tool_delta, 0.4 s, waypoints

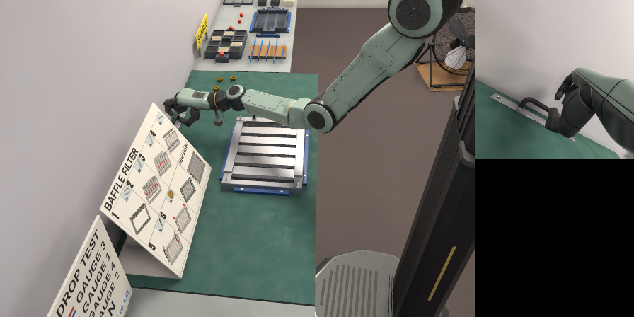R -283 916 1231, -59 79 17, -76 -61 21, 11, tips 22 35 129, 23 78 131, 8 52 89, -13 49 80. Base. Camera 976, -4 67 74, 100 6 0

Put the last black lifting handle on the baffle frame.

R500499538500501500501t500500500i500499500m500500500r500500499 B500500500
